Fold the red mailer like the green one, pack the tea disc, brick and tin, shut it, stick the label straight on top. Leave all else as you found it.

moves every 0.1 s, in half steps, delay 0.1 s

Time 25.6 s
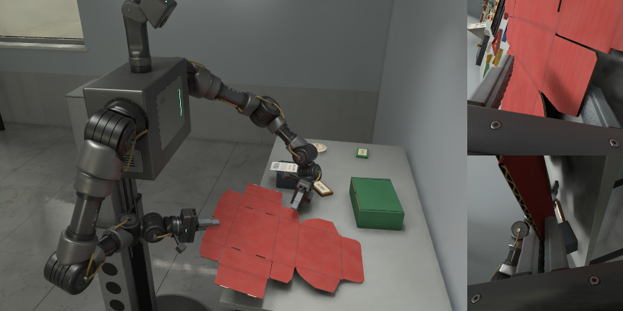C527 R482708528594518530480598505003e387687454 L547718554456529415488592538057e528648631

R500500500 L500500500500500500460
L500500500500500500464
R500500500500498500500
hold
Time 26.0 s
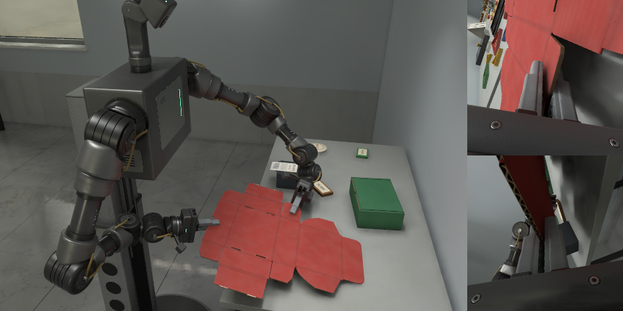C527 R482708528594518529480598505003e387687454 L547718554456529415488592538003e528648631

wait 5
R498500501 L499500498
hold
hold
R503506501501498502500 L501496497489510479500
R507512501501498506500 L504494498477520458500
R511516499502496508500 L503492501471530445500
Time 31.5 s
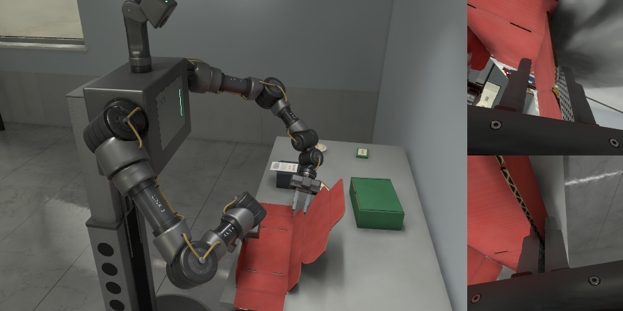C527 R504722523511587548402500521003e468669437 L556718562470561427595521479030e533630640

L533498528529472537500
L533518514537464548500
L533526507543460554500
L532530505544456556500
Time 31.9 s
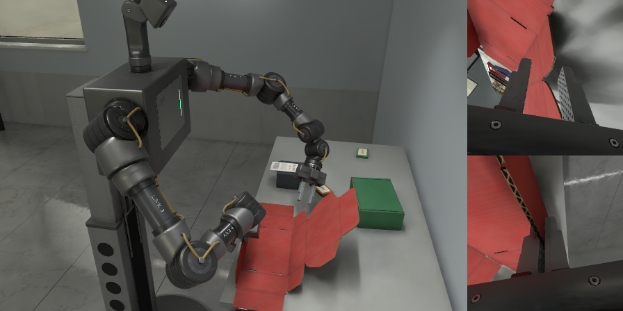C527 R504722523511587548402500521003e468669437 L562716569468566432591542498030e535627638

L531530506546456557500
L529532507546456557500e506538367
L527524504540462549500e495544378
L518512499524478528500e491532425
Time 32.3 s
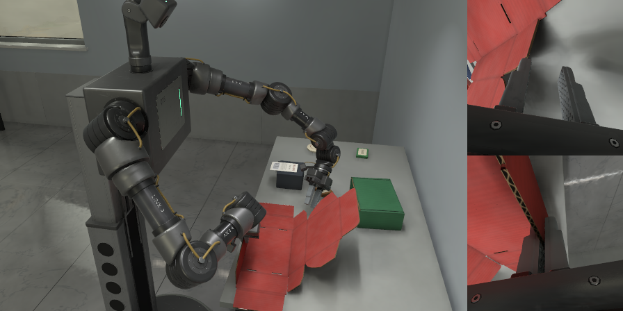C527 R504722523511587548402500521003e468669437 L568722571460571443564567539030e538632618

Le496514471
hold
hold
L489510483500498500470
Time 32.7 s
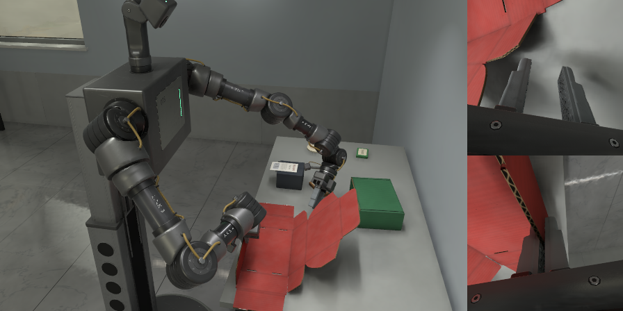C527 R504722523511587548402500521003e468669437 L570723571456572446551569552030e537636608

L479518466
L471524454500498500500
L471520459498500496500
L458502477492508486500e503488564
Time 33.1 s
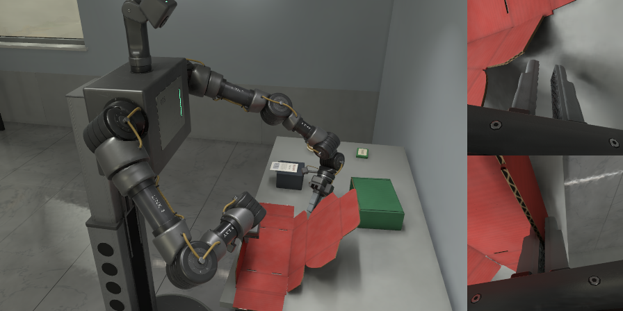C527 R504722523511587548402500521003e468669437 L567726565457572446550569552008e536637608

L446476497486518474500e498478624
L445458507483530459500e488478647
L450460504480536450500e479480634
L459468495481540444500
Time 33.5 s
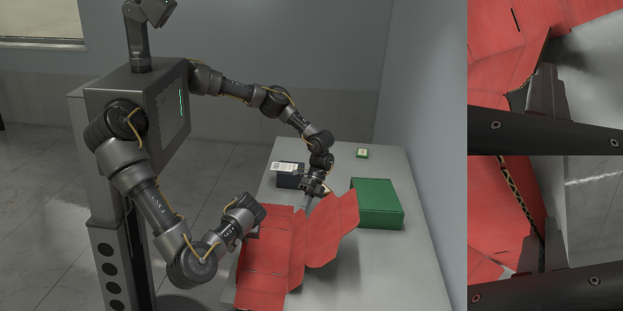C527 R504722523510587548402500521003e468669437 L558724563463574444565564541000e536634626

L463476486480542442500
L463482477488542443500
L463484470498542442500
L467486459508540443500
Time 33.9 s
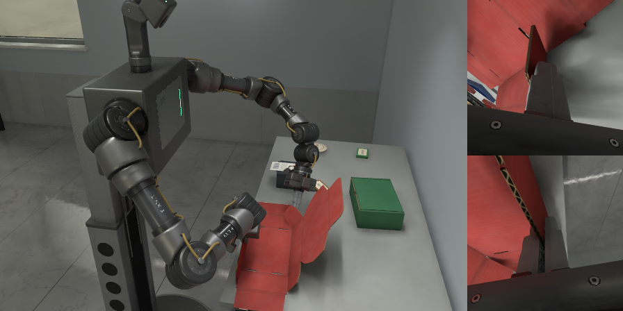C527 R504722523510587549402500521003e468669436 L550719561477580444592536514000e532631642

L473490449516540446500
L479496436529538457500
L492504427548532474500
L510516422552522488500e540468299
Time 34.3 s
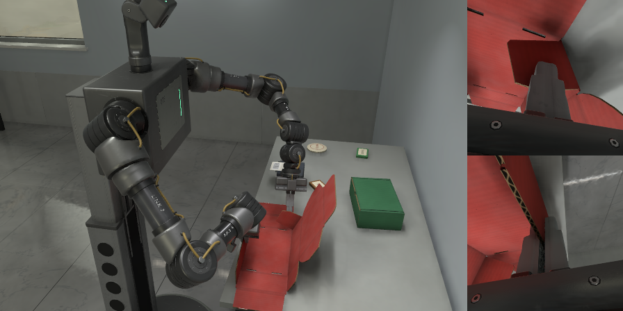C527 R504722524511587548402500521003e468669437 L544717552494590457599502489000e536627635

L526534422545510494500e517486307
L512516446529504496500
L475466488517500498500
L442420527510498497500
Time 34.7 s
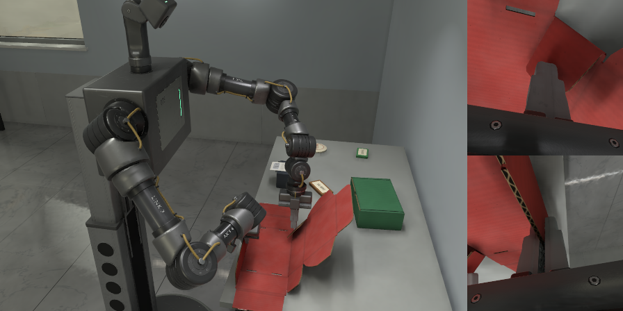C527 R504722523511587548402500522003e468669437 L547721538497599484598500478000e540623602

L423410546506498499500
L416432559e507458546
L412468572504500503500e503478555
L406496587
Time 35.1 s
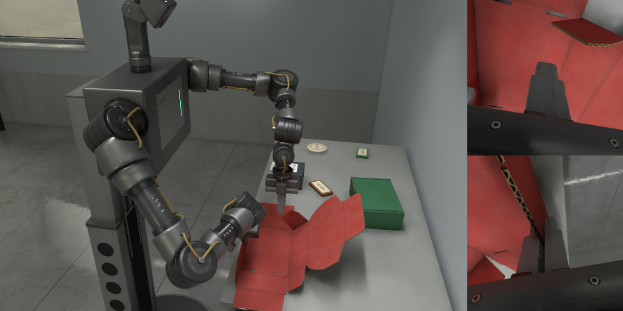C527 R504722524511587548402500521003e468669437 L534706545499599489598499479000e542614608

L402506596
L407512593501498502500
L413522583
L428552561
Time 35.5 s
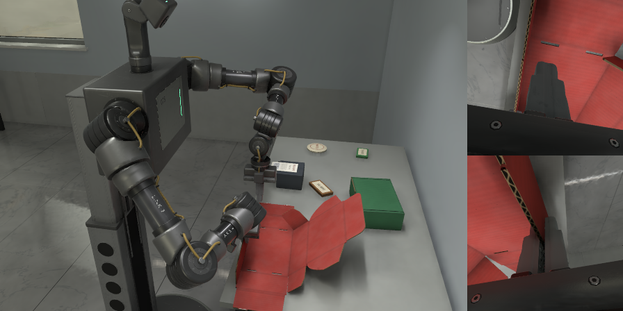C527 R504722523511587548402500521003e468669437 L516706562498599490598499479000e541615620

L454588532e479578520
L494592514e479570520
L542558511e487528530
L577518499
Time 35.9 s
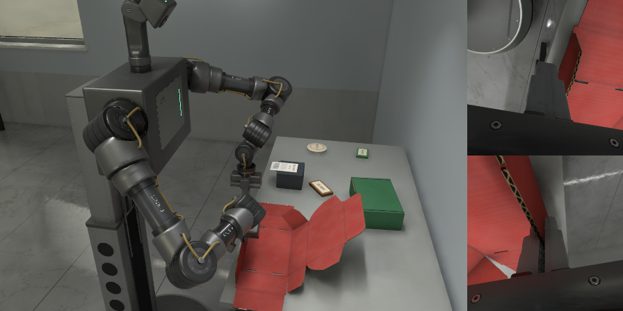C527 R504722523511587548402500521003e468669437 L506720570498599490598500479000e538628625

L585500477
L574498451
L554498428
L529498414
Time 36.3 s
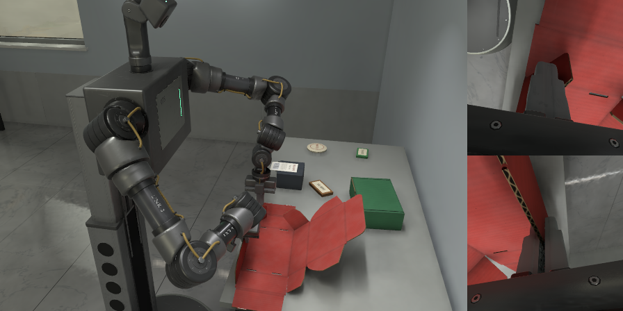C527 R504722524512587548403501522003e468669437 L521722567497599490598501479000e538626626

L502498410
L472498418e502508410
L444500430e498510420
L453476455
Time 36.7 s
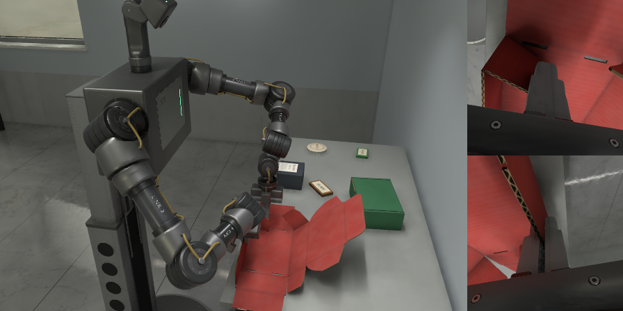C527 R504722523511587548402500522003e468669437 L523722550497600490598501479000e539627610

L491436482
L523414517496506497500
L531428554490518494500
L525456584483530489500
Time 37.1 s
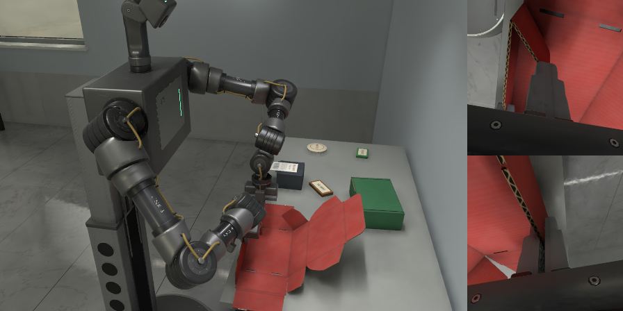C527 R504722523511587548402500521003e468669437 L519713545498599490598499478000e541621605

L520480605479540486500
L514492615475546484500
L512498619475548484500e433504704
L511496596479538486500e430500665
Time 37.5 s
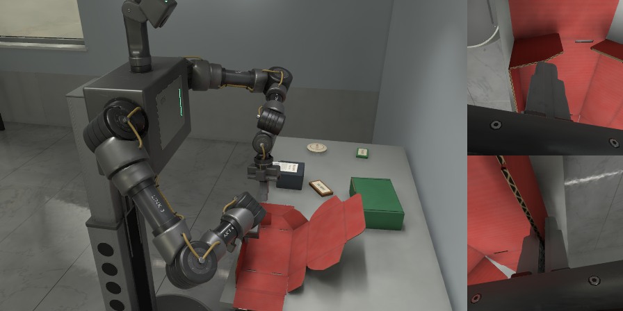C527 R504722523511587548402500521003e468669437 L523707563502597477589487456000e538618635

L505498552489520492500e456500592
Le486500528
L502500495499502498500
L502500495
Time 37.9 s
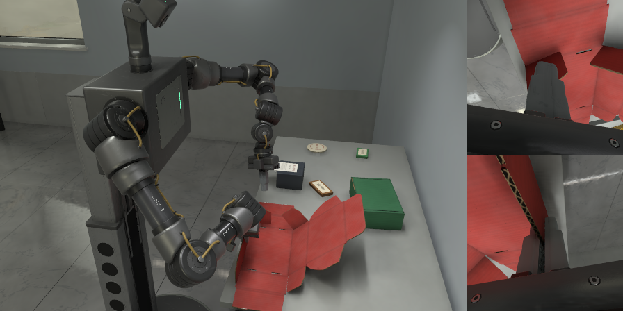C527 R504722524511587548402501521003e468669437 L524706576504594467580477444000e529619656

L500500500500500500500
hold
hold
R497484499498500496500 L483510523501516472500
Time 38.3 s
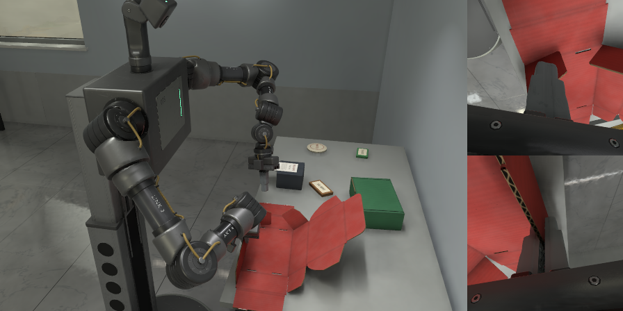C527 R504722523511587548402500521003e468669437 L525706576504594467579477444000e529619656

R497470499498500492500e510484485 L468520542503532446500
R498466501497500490500e516478483 L462520548503534442500
R497474504498500492500e514480483 L472512538501526456500
R499480503e511486487 L478508527500520466500
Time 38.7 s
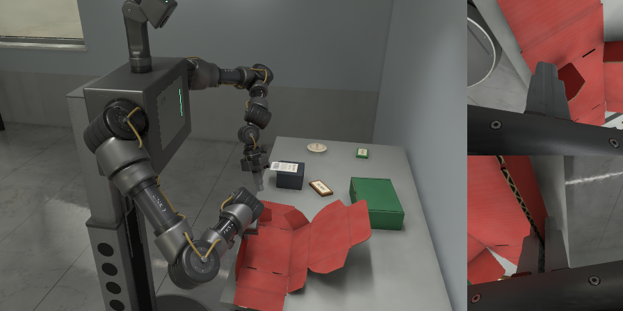C527 R504718523515587547403505522003e470667435 L520709582523591466561459432000e522625664

R502484499498498496500e509490491 L482508521501518468500
R504484498500500496500e506492494 L482508521501518468500
R502482499499500494500e503494494 L481506524501518468500
R500482500e507494496 L482506526500518470500
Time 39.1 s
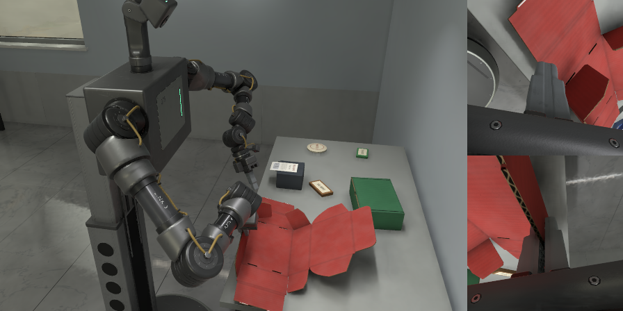C527 R504714523518587547403509521003e472664434 L516711586537585462542448425000e505635678

R501482502500500496500e506492494 L485506526501518468500
R504484500500500496500e510488493 L487506523501516468500
R506482499501502493500e513482491 L489508522501516468500
R506474499500500491500e519474490 L505520504499510478500
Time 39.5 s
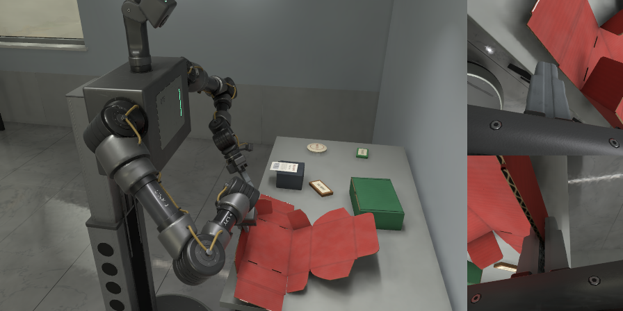C527 R504710523522586546403513522003e474661433 L512712592550576458520443420000e481645687

R508466498499500489500e522470490 L524538485
R508472498500500491500e516478496 L540548469
L543552466
L540552465
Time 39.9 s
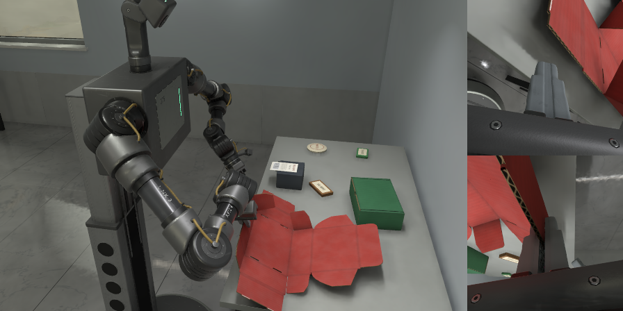C527 R506705523527585545404519522003e478657432 L516718590554572456513441420000e482650684

R498500501 L539546468498502501500
R488514504499500489500 L548512483489508508500
R479530507497500477500 L553472501476512522500
R473542510496500468500e397586499 L548444504465508537500
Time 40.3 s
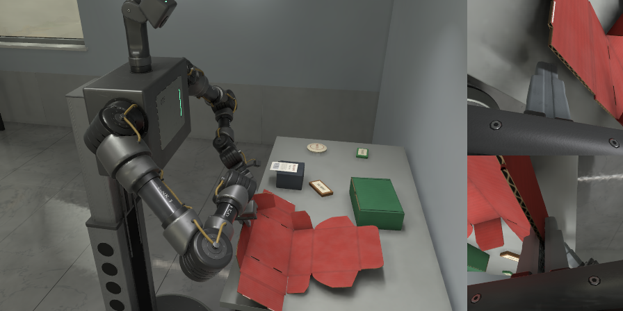C527 R505706523529585545405521522003e477658432 L524726584552571453512439422000e488653678

R471546509495498466500e353600497 L530436493461502546500
R473542505496498471500e333596501 L513442477469496544500
R479538502494498476500e331578507 L504450469478496539500
R484536500495500478500e336564520 L498458462482496535500
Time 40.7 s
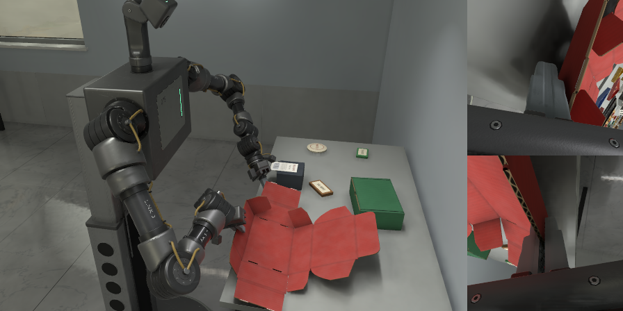C527 R501714525546578542411541521003e453675432 L531716583533569436527428436000e495639683

R487538498495500478500e344554534 L495458448484494534500
R486542496494500476500e358544545 L486458428488490533500
R488536495493500479500e396530543 L479462411494490531500
R491530496495502482500e433516532 L477474403501494527500
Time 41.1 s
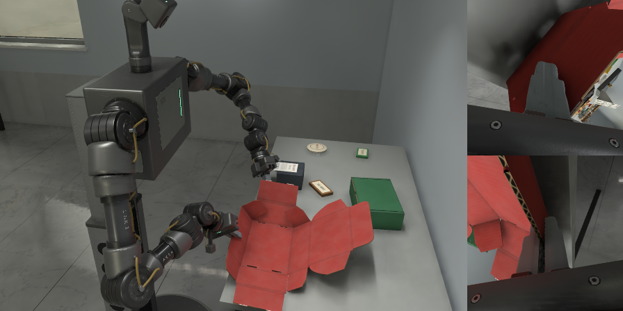C527 R498721525557572540418554519003e425686438 L530708573520568430547430445000e501637679

R495518496496502488500 L481488401509498520500
L486500403512502514500
L487516405515502510500
L487528412516502509500
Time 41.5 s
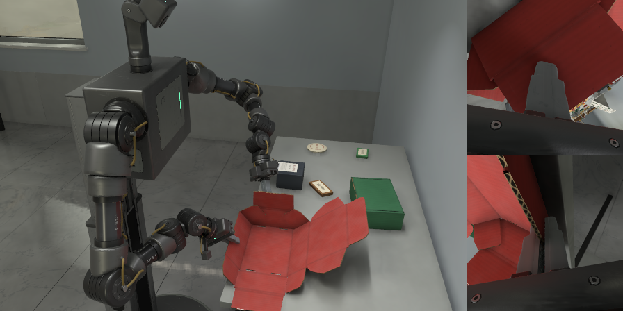C527 R497724524564568537424562518003e415688443 L526705555512573433557440444000e515642664

L494516467511500503500
L503492539503498496500e489480535
R498500505 L508474595495496491500e456462599
L509468613493496490500
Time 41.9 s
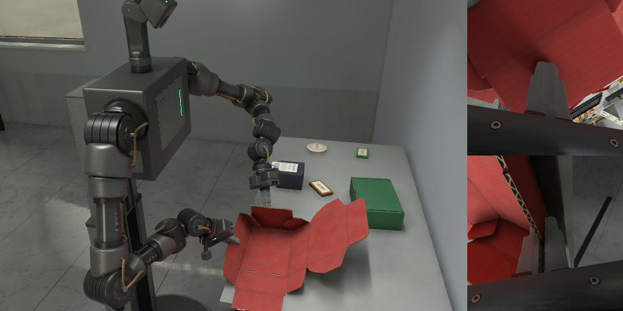C527 R497725524563568537423562518003e415688443 L525707547510578438559446440000e521643654

L508466612494494497500
L506464604494492506500
L502462597494488519500
L496462593493484529530
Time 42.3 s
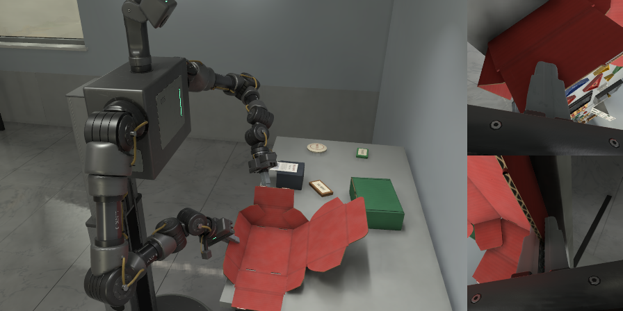C527 R497725525563568537423562518003e415688443 L526701569514575436560442445000e509634674

L471482547489482526500
L439516488482484517500
L416538441479486507500
L412544429479486502500
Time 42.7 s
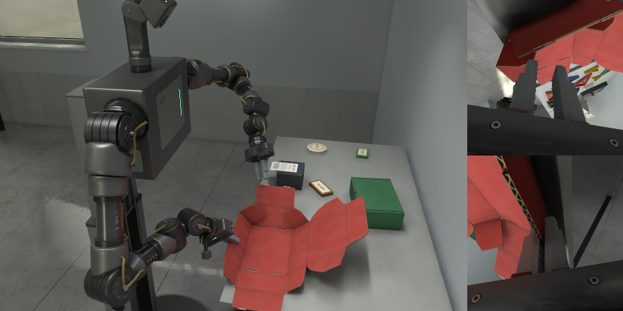C527 R497725525563568537423562518003e415688443 L521698579510572431574448456024e500628684

L418544424485480497500e477594469
L429544422494474492500
L440540423503470489500
L449538425511468487500
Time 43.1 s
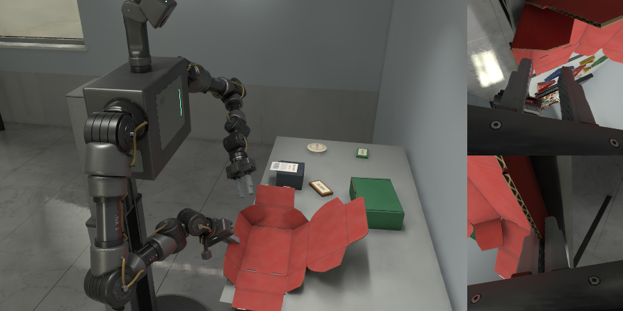C527 R497725525563568537423562518003e416688443 L506706564520564426578444471030e495646679

L456536426515470485500
L465540421515476490500
L474542423510482493500
L489528447506490494500
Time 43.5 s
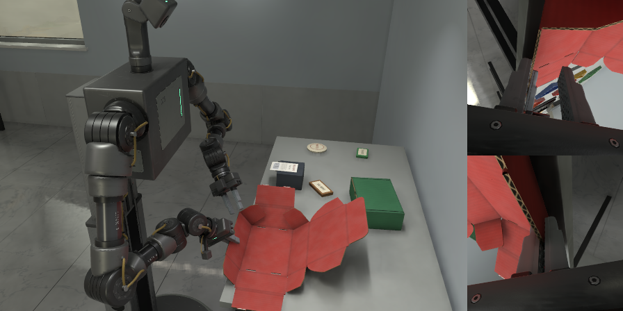C527 R497725525563568537423562518003e415688443 L497713550537567436577439482030e477675661

hold
L503502496502498499500
hold
hold
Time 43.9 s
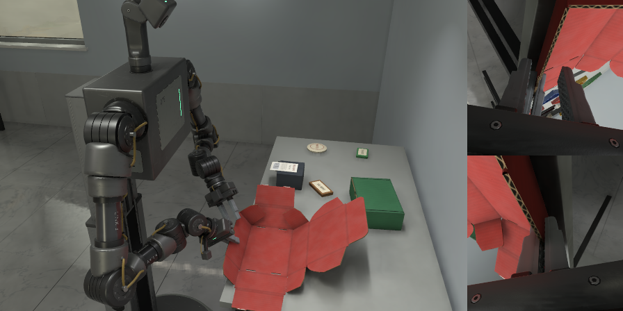C527 R497725525563568537423562518003e415688443 L495717543541568440577438483030e467685651

hold
hold
L511518487500502500500
L522536473
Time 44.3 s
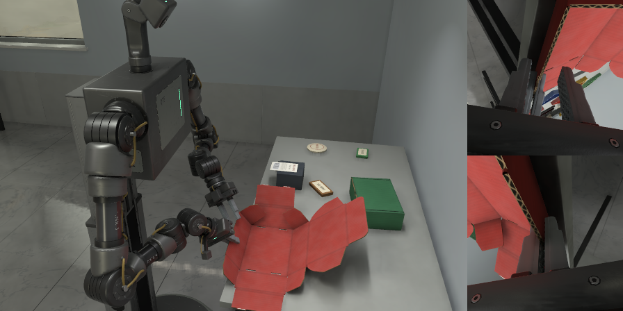C527 R497725525563568537423562518003e416688443 L495717543542568440577439483030e466685651

L529548462500502500500
R502500499501500502528 L528546460500502500470
R500500500 L518530474
L507512487
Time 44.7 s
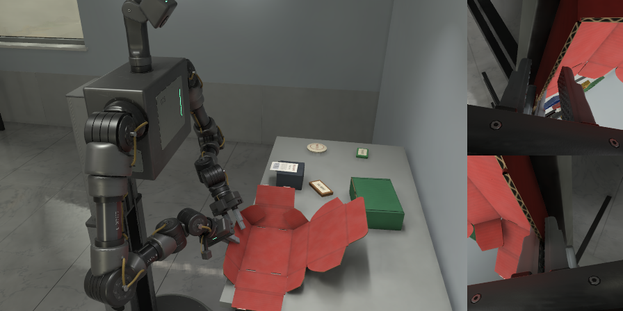C527 R497725525563568537423561518003e416688443 L500725537541568440577438483030e473686646

hold
hold
hold
R495494496
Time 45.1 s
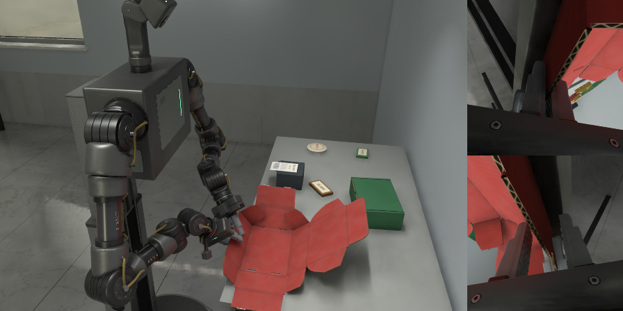C527 R497725525563568537423561518031e416688443 L501726535541568439577438482003e474686645

R473470483
R452446467503500501500
R455438454509500509500
R473444446517502518500
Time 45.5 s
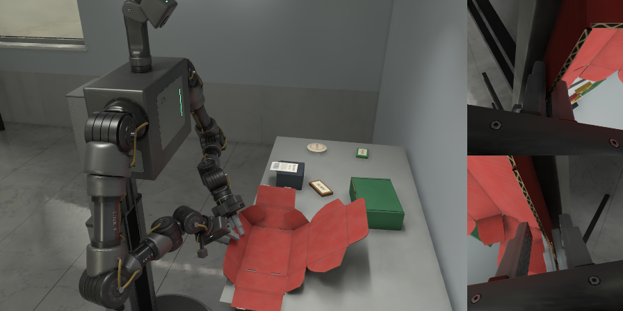C527 R493720522563568538423561518031e412686439 L501726535541568439577438482002e474686645

R495456444519504524500
R508470443520504528500
R513480448521504530500
R513482448522504532500
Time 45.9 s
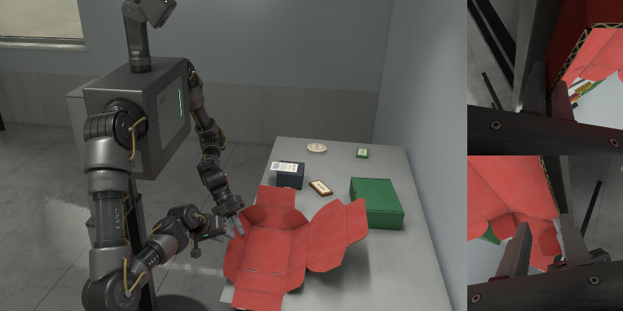C527 R490710512555571545416548526031e428670417 L501726535541568439577438482002e474686645

R513482448522504533469e567396439
R519484447522506533500e548406449 L502498499501500511500e533488503
R525486446522508536500e533420460 L504496495503500523500
R530486443523508538500 L509494495506500533500e611454495
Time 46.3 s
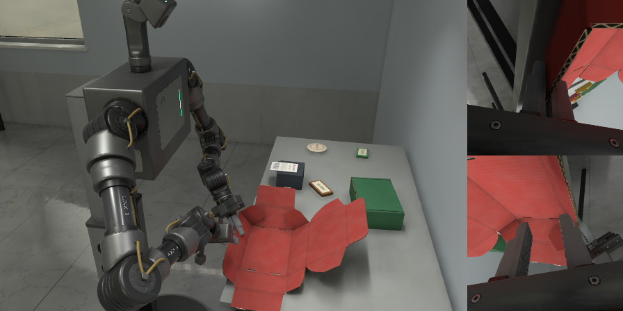C527 R492707502542573554410526535026e441651404 L501726535540569439578440482002e476685645

R536486444521510539500 L510494497507500535500e631442482
R545496449516514539500 L512496501508502536500e630440467
R554508453511518542500 L511498503510502540500e611446456
R561516458508518544500 L511498503511502542500e592450451
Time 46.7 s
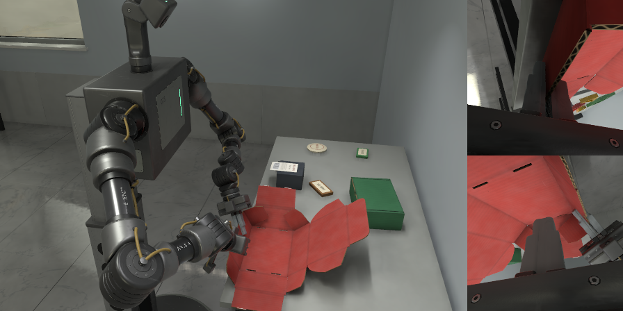C527 R499705492528574561410498544000e445640399 L502725534524578442589458480002e497676642

R576524452506524549500 L514500501512500548500e583450447
R592532444504528559500 L518500499514500556500
R603534438506532565500 L515498499512500548500
R604532440506532567500e621486569 L509498500506500528500
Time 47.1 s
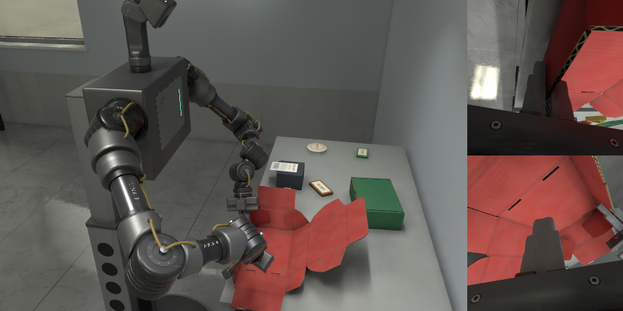C527 R513709482512577562424467556000e458638403 L505725534500586449597487478002e513667632

R591530446505530561500e622472575
R575524457502524546500e614466577
R561522465500520538500e600470585
R555524468501518536500e601480607
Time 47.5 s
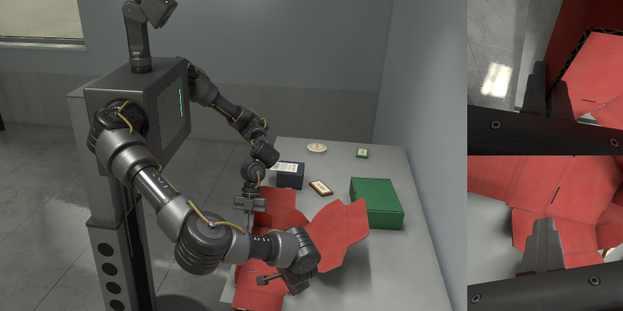C527 R531715472493575565455439565000e480633417 L506724534489587451597500478002e516665629

R554536473502514529500e594502629
R557552483500510516500e572534638
R555564493498508508500e537576637
R537550501498502505500e511576601
